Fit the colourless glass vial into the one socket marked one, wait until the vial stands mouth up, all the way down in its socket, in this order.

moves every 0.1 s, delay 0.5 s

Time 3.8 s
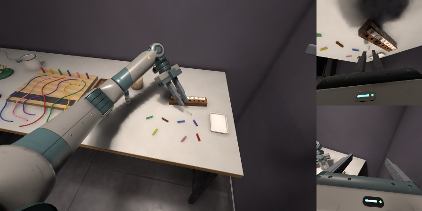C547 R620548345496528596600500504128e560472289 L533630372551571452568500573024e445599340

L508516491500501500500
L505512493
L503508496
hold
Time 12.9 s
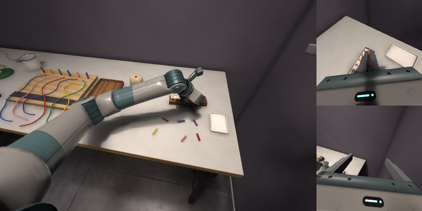C547 R619547347495528596600500505128e559471291 L557632383560571537553498415008e436604338

L499498499
L497493498
L494486496
L490475493
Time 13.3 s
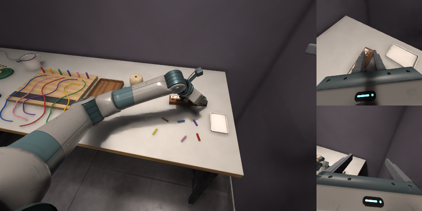C547 R619547347495528596600500505128e559471291 L557633383560571537553498415030e436604338

L487467491
L484459490
L483456489e490480508
L485458490e492480508
L488465491e495484506
L493477494
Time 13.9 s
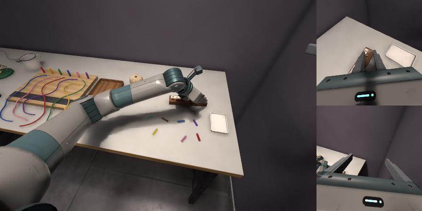C547 R619547347495528596600500505128e559471291 L555629382560571537553498415030e434603338

L496488497
hold
hold
hold
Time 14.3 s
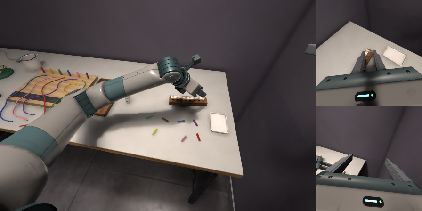C547 R619547347495528596600500505128e560471292 L550616379561570537554498416030e431596341

hold
hold
hold
hold
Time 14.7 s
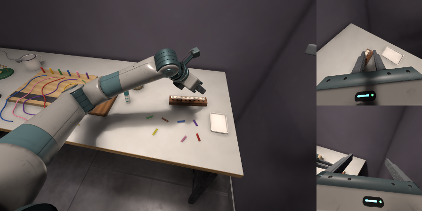C547 R620548345496528596600500504128e560472290 L550611376561571536553498415030e430594341

hold
hold
hold
hold
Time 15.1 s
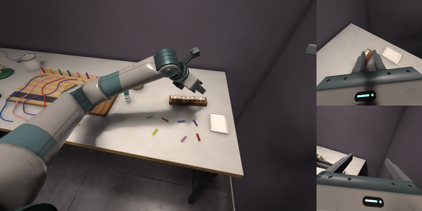C547 R620548345496528596600500504128e560472290 L549611376561571536553498415030e430594341

hold
hold
hold
hold
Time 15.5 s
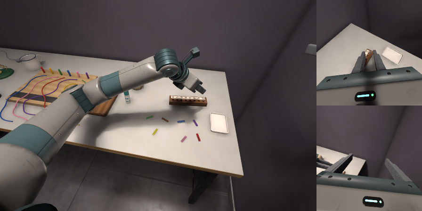C547 R620548345496528596600500504128e560472290 L549611376561571536553498415030e430594341

hold
hold
hold
hold
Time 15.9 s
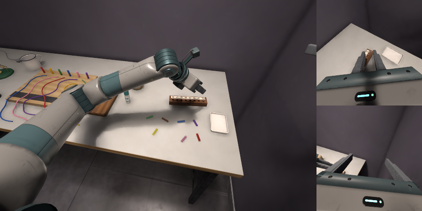C547 R620548345496528596600500504128e560472290 L549611376561571536553498415030e430594341

hold
hold
hold
hold
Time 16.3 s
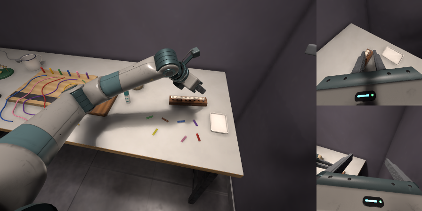C547 R620548345496528596600500504128e560472290 L549611376561571536553498415030e430594341

done
